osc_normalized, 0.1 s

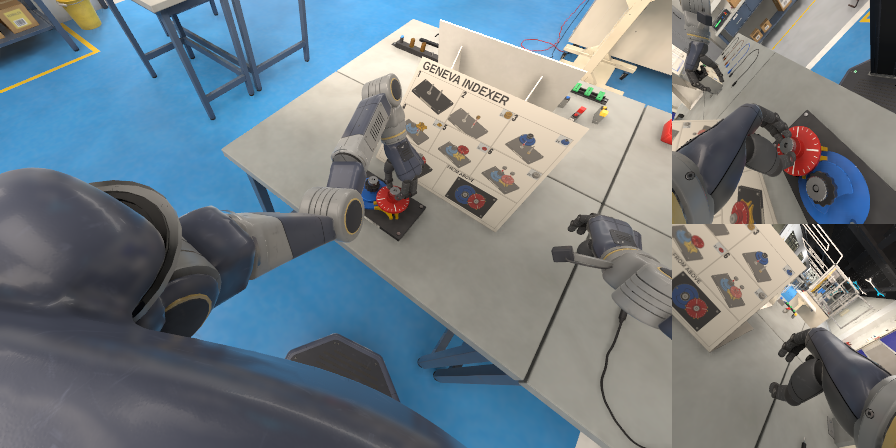R 551 -328 136, 34 -9 -94, 94 2 34, 43, tips 15 18 124, 24 76 125, 6 76 125, -10 40 66, -22 39 60. L 551 73 94, 0 0 -100, 46 89 0, 21, tips 15 -29 124, 23 -65 125, 6 -64 125, -10 -43 56, -22 -42 51. Camera 96 27 662, 45 22 -87, 43 -90 0

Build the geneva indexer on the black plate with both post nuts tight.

[-0.001, -0.002, 0.000, 0.000, 0.000, 0.000, 0.10, 0.000, 0.000, 0.000, 0.000, 0.000, 0.000, 0.000, 0.000, 0.000, 0.000, 0.000, 0.000, 0.000, 0.000, 0.000, 0.000, 0.000, 0.000, 0.000, 0.000, 0.000, 0.89, -0.003, 0.022, 0.009, 0.003, -0.010, 0.003, -0.001, -0.009, 0.004, 0.000, 0.000, 0.000, 0.000, 0.000, 0.000]
